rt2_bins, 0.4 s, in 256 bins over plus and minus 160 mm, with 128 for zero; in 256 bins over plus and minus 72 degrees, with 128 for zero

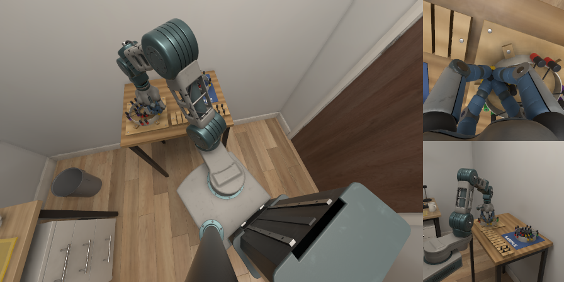R 558 71 60, 1 -1 -100, 78 63 0, 5, tips 0 -17 156, 11 0 156, 0 7 151, -11 0 156. Base. Camera -10 125 651, 37 -27 -89, -59 -81 0

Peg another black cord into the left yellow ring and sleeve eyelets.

0 128 128 121 128 128 128 255 128 128 128 128 128 128 128 127 127 128 128 128 128 128 128
